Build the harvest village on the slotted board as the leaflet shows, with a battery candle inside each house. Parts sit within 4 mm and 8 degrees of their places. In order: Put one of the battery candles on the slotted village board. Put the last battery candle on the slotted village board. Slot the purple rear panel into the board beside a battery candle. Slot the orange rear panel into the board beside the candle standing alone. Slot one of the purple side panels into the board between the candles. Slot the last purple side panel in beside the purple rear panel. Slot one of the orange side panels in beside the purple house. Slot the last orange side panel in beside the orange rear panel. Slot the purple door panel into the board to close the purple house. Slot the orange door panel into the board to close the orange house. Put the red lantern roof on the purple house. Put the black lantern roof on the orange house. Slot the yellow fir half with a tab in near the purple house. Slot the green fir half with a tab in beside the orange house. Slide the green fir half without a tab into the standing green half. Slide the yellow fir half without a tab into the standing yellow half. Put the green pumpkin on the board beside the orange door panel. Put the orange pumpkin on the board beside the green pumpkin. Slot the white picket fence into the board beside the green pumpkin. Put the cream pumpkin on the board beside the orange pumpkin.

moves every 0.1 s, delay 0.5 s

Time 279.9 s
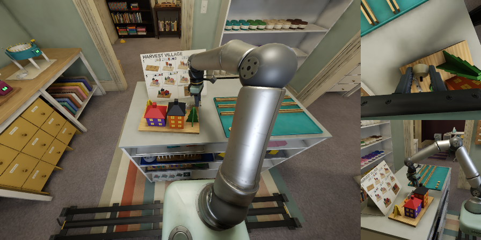C552 R525626380512598483467488406032e545535310 E498551

R467493505503492516500
R467492504503492516500
R468492504503492516500e513509509
R472494504503491517500
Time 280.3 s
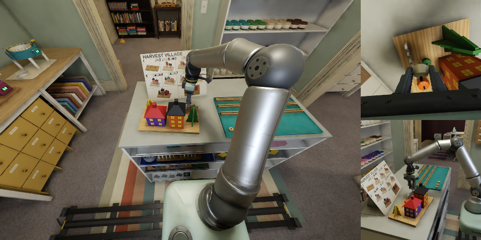C552 R510623382489599488483487402032e549535310 E498551

R476496504503491517500
R479498502503492516500
R481500502503493515500
R480506502502494512500
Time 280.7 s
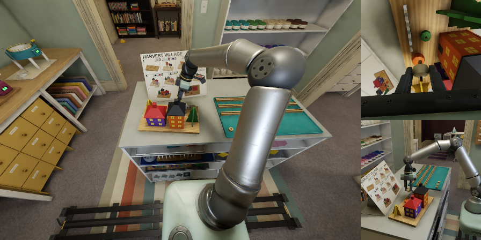C552 R495619384467594490498489401032e551537312 E498551

R477516503501496508500
R480530503
R488539502e500518518
R495535500
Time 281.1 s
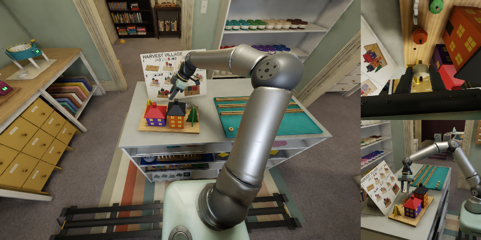C552 R484618385447584489514496401032e558543317 E498551

R499525500
R500513500
hold
hold
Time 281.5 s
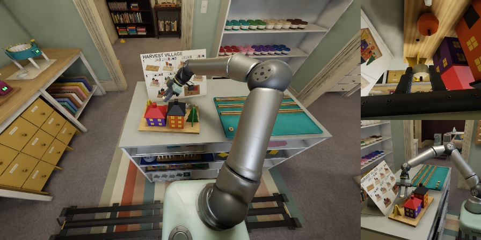C552 R475625387437577487520500402032e560550325 E498551

hold
R500502500
R500505500
R500507500
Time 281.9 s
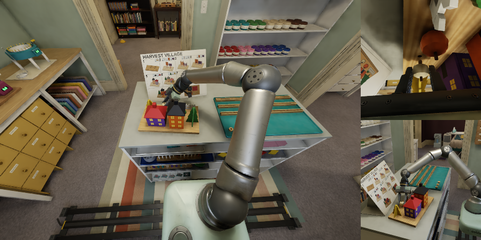C552 R473636387437577487520500402032e561555329 E498551

R500507500
R500508500
R501509500
hold
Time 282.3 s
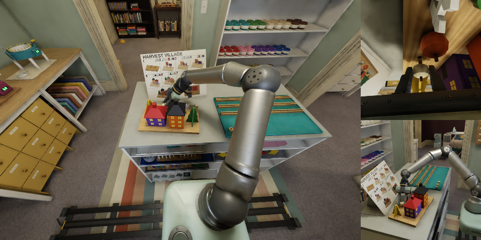C552 R473637387437577487520500402032e561555329 E498551

hold
R500500500
hold
R500500500500500500510
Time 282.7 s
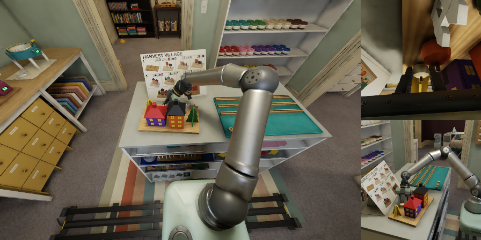C552 R473641387437577487520500402032e561557330 E498551

hold
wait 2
R500498500
R500484500
R500469500
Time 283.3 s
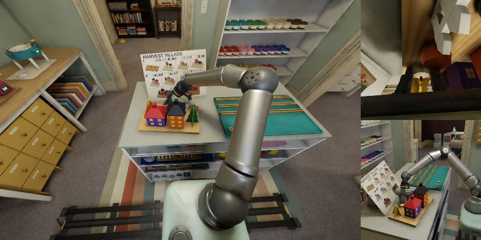C552 R473642387437577487520500402041e561557331 E498551

R500458500e499484486
R500452500
R502450499
R504450497
R512454494
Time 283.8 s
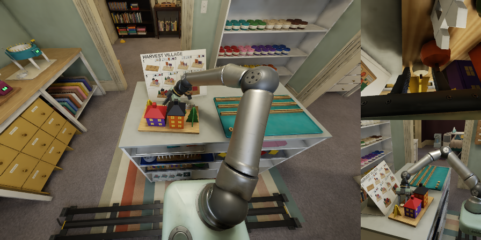C552 R473639387437577487520500402042e561556329 E498551

R521460489e510484476
R532472483
R540485479
R542495477
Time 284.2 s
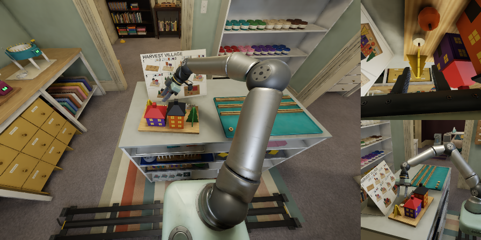C552 R474618387437577487520500402042e559548322 E498551

R544502476
R545506476e517491469
R544507476
R544507477
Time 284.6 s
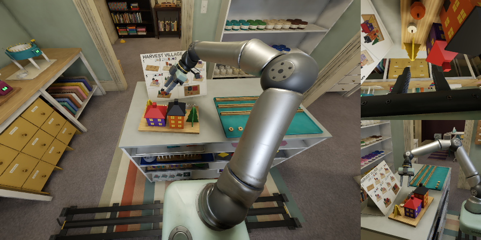C552 R483601382437577487520500402042e562540311 E498551

R544507477500499500500
R544507477e509495474
R544507476e509497475
R544507476e507497476
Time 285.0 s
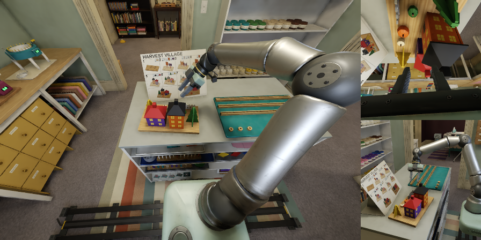C552 R502600371437577487520500402042e569534296 E498551

R542506478
R534505482
R523504487
R512502494
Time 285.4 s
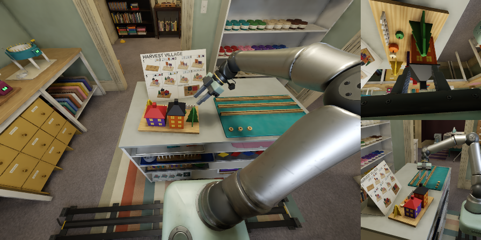C552 R522604361437577487520501402042e573530284 E498551

hold
hold
hold
hold
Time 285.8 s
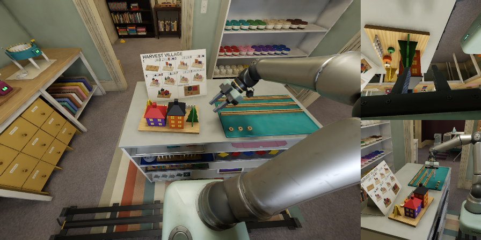C552 R540606351437576487520501402042e575529274 E498551

hold
hold
hold
hold
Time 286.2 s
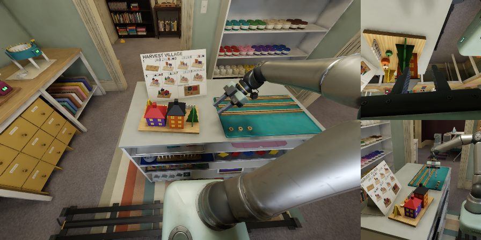C552 R543607350437577487521500402042e576529273 E498551

hold
hold
hold
hold
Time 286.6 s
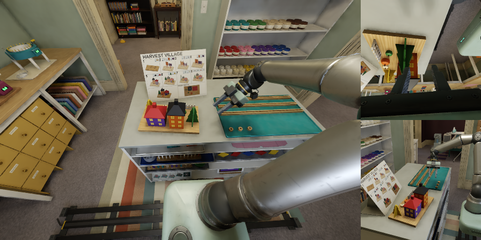C552 R543607350437577487521500402042e576529273 E498551

hold
hold
hold
hold
